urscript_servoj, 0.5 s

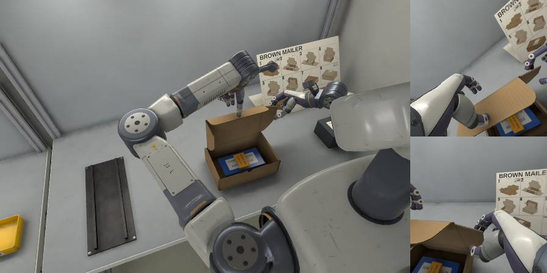R joints 33 48 -30 115 54 -58 66, 569 -159 182, 10 67 -73, 99 -14 0, 36, tips 15 21 124, 24 72 125, 6 72 125, -10 40 66, -21 39 59. L joints 96 21 -84 95 68 -90 73, 568 11 263, -14 1 -99, -99 1 14, 56, tips 15 -11 124, 24 -83 125, 6 -82 125, -10 -41 66, -22 -39 59. Torso joints 671. Base. Camera -62 303 868, 65 -18 -74, -33 -94 -5
servoj([0.5707, 0.8453, -0.5268, 2.0102, 0.9380, -1.0206, 1.1513]) # right
rq_move(160) # right
set_thumb([0.015, 0.021, 0.124]) # right
set_index([0.024, 0.072, 0.125]) # right
set_middle([0.006, 0.072, 0.125]) # right
set_ring([-0.010, 0.040, 0.066]) # right
set_little([-0.021, 0.039, 0.059]) # right
servoj([1.6721, 0.3636, -1.4625, 1.6666, 1.1935, -1.5681, 1.2759]) # left
rq_move(105) # left
set_thumb([0.015, -0.011, 0.124]) # left
set_index([0.024, -0.083, 0.125]) # left
set_middle([0.006, -0.082, 0.125]) # left
set_ring([-0.010, -0.041, 0.066]) # left
set_little([-0.022, -0.039, 0.059]) # left
set_torso([0.671])
set_base([0.000, 0.000, 0.0000])

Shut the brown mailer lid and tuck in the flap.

servoj([0.5716, 0.8447, -0.5273, 2.0091, 0.9383, -1.0210, 1.1509]) # right
rq_move(159) # right
set_thumb([0.015, 0.022, 0.124]) # right
servoj([1.6209, 0.3699, -1.4881, 1.6810, 1.1422, -1.5320, 1.2954]) # left
rq_move(106) # left
set_index([0.023, -0.083, 0.125]) # left
set_little([-0.021, -0.040, 0.059]) # left
set_base([0.000, 0.000, -0.0001])
